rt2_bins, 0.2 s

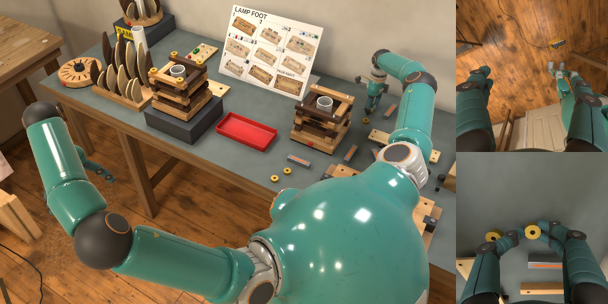R 463 -649 17, 0 0 -100, 40 -92 0, 18, tips 0 -19 145, 12 16 146, -12 17 146. L 401 458 358, 0 -1 -100, 0 -100 1, 126, tips 0 75 145, 12 -74 147, -12 -74 147. Base. Camera -316 449 1112, 60 -34 -73, -53 -84 -5

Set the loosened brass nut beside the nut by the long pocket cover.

0 128 128 128 128 128 128 207 128 126 128 128 130 128 128 131 128 128 128 128 128 128 128 0 128 128 128 128 128 128 128 128 128 128 128 128
